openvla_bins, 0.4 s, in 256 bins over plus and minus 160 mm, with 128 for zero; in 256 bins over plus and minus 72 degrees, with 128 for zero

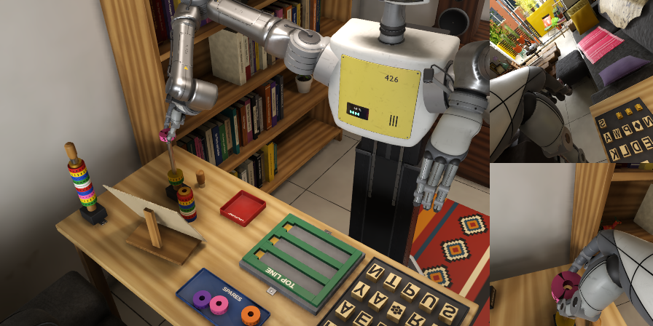R -246 -101 1583, -42 79 45, -24 -58 78, 28, tips 13 19 134, 16 78 136, 7 48 68, -11 45 61. L 360 36 948, 7 77 63, 55 -56 62, 104, tips 9 10 133, 25 -112 135, 6 -113 135, -11 -113 131. Base. Camera 1990, -7 -77 -63

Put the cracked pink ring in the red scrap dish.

155 134 120 128 134 133 31 128 128 128 128 128 128 128 128 128 128 128 128 128 128 128 128 128 128 255 128 128 128 128 128 128 128 128 128 128 128 128 128 128 128
